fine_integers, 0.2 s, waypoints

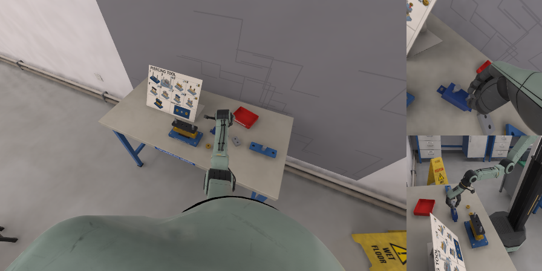R 737 247 882, -2 1 -100, 100 7 -2, 10, tips 19 40 149, 31 69 150, 8 70 150, -13 52 68. Base. Camera 94 36 1713, 51 29 -81, 49 -87 0
73672,24736,88217,-21315,-22776,179,1042,1896,3981,14868,3104,6904,15041,822,6962,14974,-1342,5170,6756,0,0,0

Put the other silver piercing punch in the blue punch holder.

73679,24743,88803,-21315,-22775,182,1458,1896,3681,14868,3104,7204,15041,822,7262,14974,-1341,5178,6758,0,0,-1
